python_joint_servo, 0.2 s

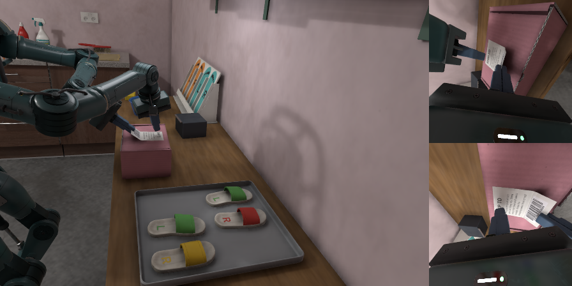R joints 74 13 -69 68 -108 79 127, 585 2 134, 17 31 -93, -95 -20 -24, 0. L joints 77 19 -98 112 -159 88 7, 500 4 128, 79 -4 -61, -61 1 -79, 0. Torso joints 389. Base. Camera 504 -953 517, 27 87 -41, 96 -26 8
right.servo_j([1.288, 0.225, -1.201, 1.191, -1.881, 1.381, 2.210])
right.gripper.move(0.000)
left.servo_j([1.338, 0.332, -1.702, 1.956, -2.767, 1.530, 0.124])
left.gripper.move(0.000)
torso.move(0.389)
base.move(0.000, 0.000, 0.000)

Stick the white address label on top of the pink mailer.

right.servo_j([1.277, 0.226, -1.205, 1.185, -1.885, 1.369, 2.202])
right.gripper.move(0.001)
left.servo_j([1.338, 0.332, -1.701, 1.955, -2.766, 1.529, 0.122])
